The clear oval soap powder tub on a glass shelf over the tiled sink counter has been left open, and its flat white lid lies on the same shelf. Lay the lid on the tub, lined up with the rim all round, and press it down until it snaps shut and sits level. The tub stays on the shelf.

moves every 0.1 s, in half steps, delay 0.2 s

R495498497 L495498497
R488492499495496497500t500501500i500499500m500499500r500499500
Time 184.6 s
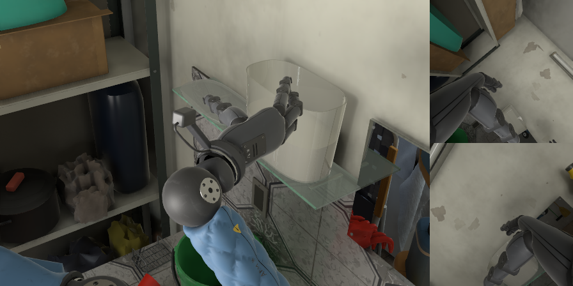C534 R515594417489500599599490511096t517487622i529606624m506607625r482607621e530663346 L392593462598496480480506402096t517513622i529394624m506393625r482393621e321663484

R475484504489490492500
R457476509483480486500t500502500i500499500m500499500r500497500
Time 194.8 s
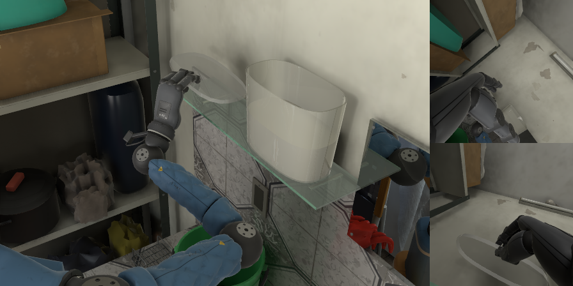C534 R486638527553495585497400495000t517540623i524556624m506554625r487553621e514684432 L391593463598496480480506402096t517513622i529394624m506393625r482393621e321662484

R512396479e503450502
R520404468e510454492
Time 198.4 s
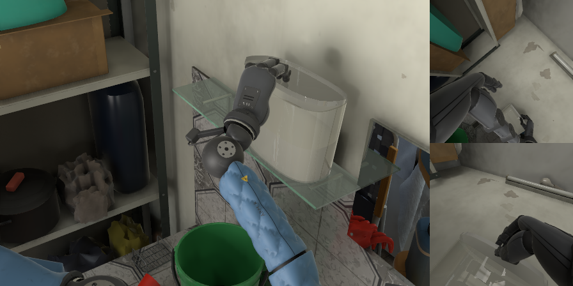C534 R529614471552528581511404526000t517540623i524556624m506554624r487552620e536667368 L392593462598496480480506402096t517513622i529394624m506393625r482393621e321663484

R498492499471502517500t501510497i500494498m500497499r500499500
R498492499470502518500t500501500i500501500m500501500r500501500
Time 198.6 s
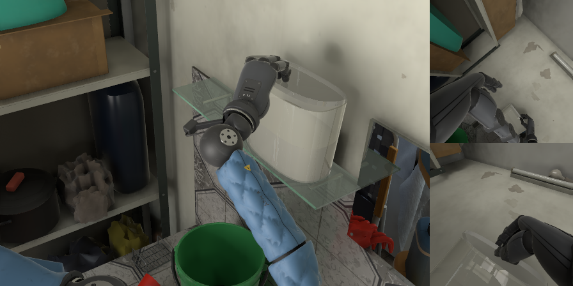C534 R529613471549542576519409537000t517539624i524555624m506554624r487551620e537665376 L392593462598496480480506402096t517513622i529394624m506393625r482393621e321663484

R497492498469502520500t500501499i500502500m500502500r500502500
R496494499469502520500t500503499i500501500m500501500r500501500e489464554
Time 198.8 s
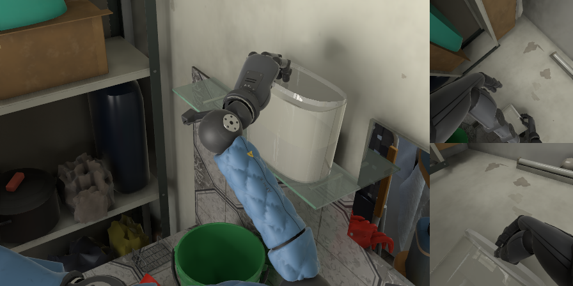C534 R530613471546554571525416547002t517536625i524555624m506554624r487551620e536663382 L392593462598496480480506402096t517513622i529394624m506393625r482393621e321663484

R496496499470502518500t500503499r500501500
R497500498470502518500t500501499i500503500m500502500r500504500
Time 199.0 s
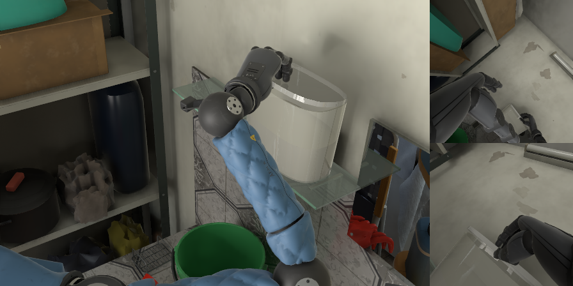C534 R529613471543562565530422555005t517535625i524557624m506556624r487552620e536661385 L392593463598496480480506402096t517513622i529394624m506393625r482393621e321663484

R497502498474500516500t500499498i501506500m500505500r499508501
R497500498481500513500t500502498i500505500m500503500r500505501
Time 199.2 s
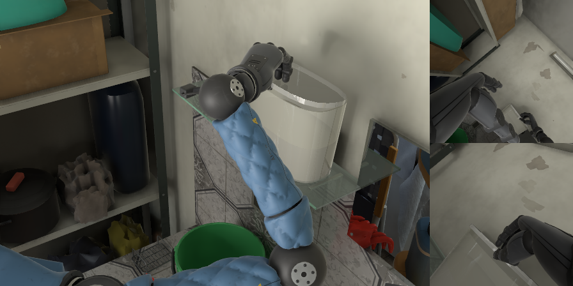C534 R529614471537575555537434565008t517533625i524558624m506557625r487554620e534656393 L392593462598496480480506402096t517513622i529394624m506393625r482393621e321663484

R496500495488502511500t499498498i501507500m500506500r499506501
R496500495492502509500i500504501m500505500r500505500
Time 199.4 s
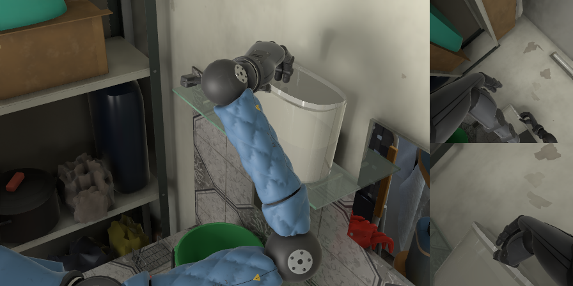C534 R529615471533581549541441570012t517532624i525562624m506561625r486559621e533653396 L392593463598496480480506402096t517513622i529394624m506393625r482393621e321663484

R496502492498500506500t499494499i500504500m500506499r499507500
R493502493t500499501i500498500m500501500r500502500
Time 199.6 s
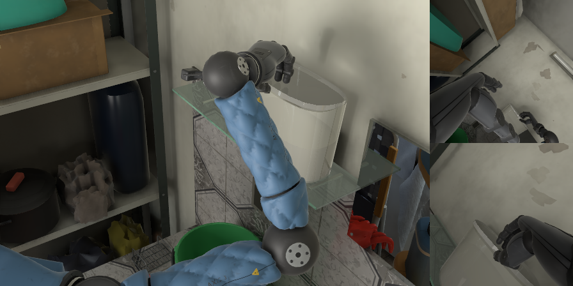C534 R529615470530584546543445572017t517531623i525565625m506564625r486562621e532652397 L392593463598496480480506402096t517513622i529394624m506393625r482393621e321663484

R491490496503502500500t501503500m500498500
R489476502503504500500t500500501i500498500m500499500r500498500
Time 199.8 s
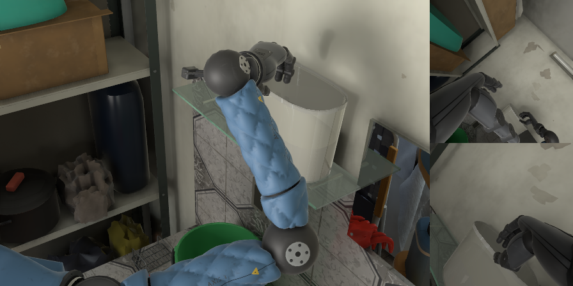C534 R528616470529584547543445571021t516529623i525566625m506566624r486565621e532653396 L392593463598496480480506402096t517513622i529394624m506393625r482393621e321663484

R497472508505504496500t500501500i500498500m500498500r500497500
R512474514508502496500t501508498i500495498m500498499r500496500
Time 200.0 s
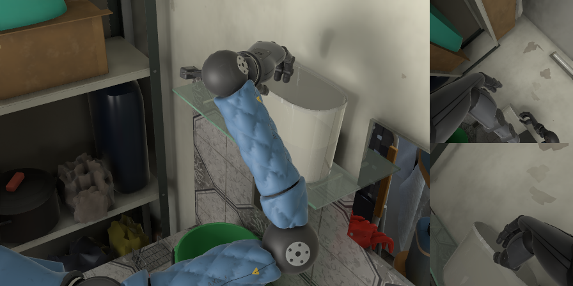C534 R528613470530583547545444570017t517531623i525564625m506565624r486564621e532651398 L392593462598496480480506402096t517513622i529394624m506393625r482393621e321663484

R532482520t500501500i500498500m500499500r500498500
R547494528t500502501i500497501m500496501r500495500
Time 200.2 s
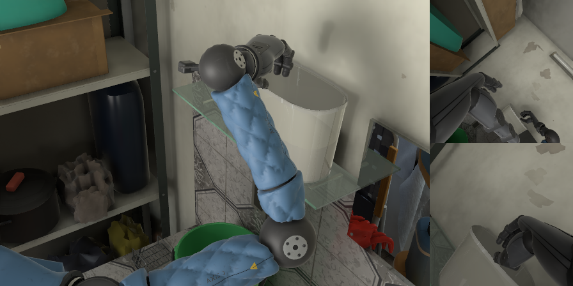C534 R529611472532581549544442568014t517532623i525562624m506564624r486561621e531651399 L391593463598496480480506402096t517513622i529394624m506393625r482393621e321663484

R552504531r500495500
R545510529t500503501i500495500m500495500r500495500
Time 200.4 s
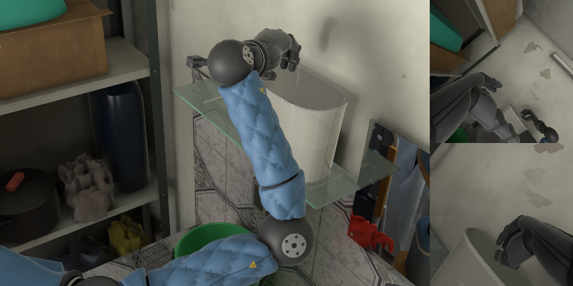C534 R533610474532581549544441568012t517534623i525561624m506563624r486560621e531651399 L391593463598496480480506402096t517513622i529394624m506393625r482393621e321663484

R526506516501500498500t500505500i499494500m500494500r500495500
Rt500505500i499494500m500494500r500495500
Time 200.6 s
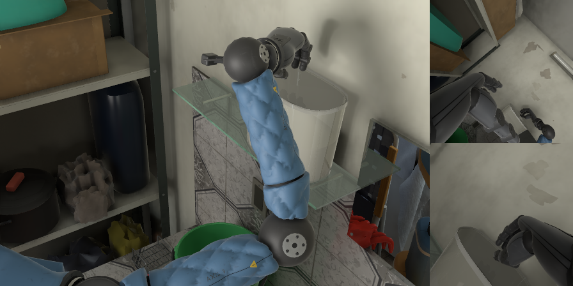C534 R539611478531581549544442568009t517534624i525559625m506560625r487557621e531651400 L392593462598496480480506402096t517513622i529394624m506393625r482393621e321663484

Rt500505500i499495500m500494500
R493496495t500505499i500497499m500497499
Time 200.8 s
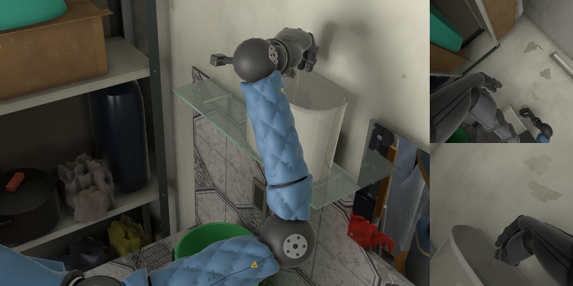C534 R542612480532581549544441568003t517537624i524556625m506557625r487554621e531652400 L392593463598496480480506402096t517513622i529394624m506393625r482393621e321663484

Rt501511496i499492497m500496498
Rt503523490i499486494m500493497
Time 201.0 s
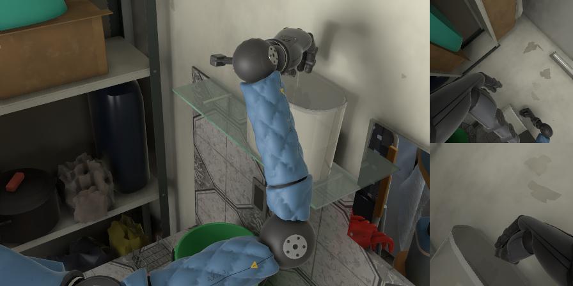C534 R541612479532581549544441568000t517540624i524553625m506553625r487551621e531653400 L392593462598496480480506402096t517513622i529394624m506393625r482393621e321662484

R497498500t503525488i499484493m500493497
R496498502t503516493i499488495m500496498
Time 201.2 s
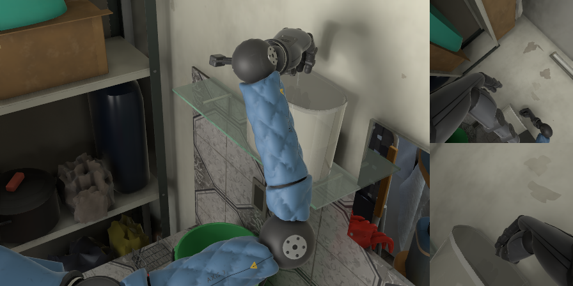C534 R541612479532581550544441568000t516543623i524552625m506551624r487551621e531653400 L392593462598496480480506402096t517513622i529394624m506393625r482393621e321663484

Rt502507497i499494497m500499499
Rt501499500i500498499m500501500
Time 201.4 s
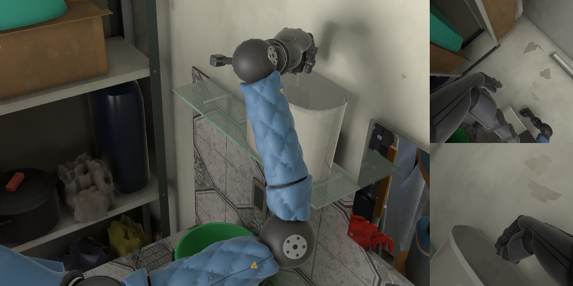C534 R541612480532581549544441568000t516544622i524552625m506551624r487551621e531653400 L392593463598496480480506402096t517513622i529394624m506393625r482393621e321663484

Rt500499500i500499500
hold
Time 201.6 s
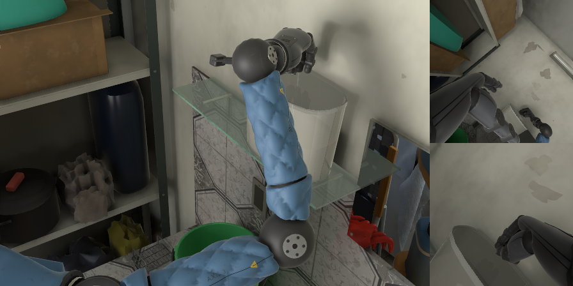C534 R541612480532581549544441568000t516542623i524552625m506551624r487551621e531653400 L392593463598496480480506402096t517513622i529394624m506393625r482393621e321663484

R496502495
R497512493i500498499
R497516493i500498499
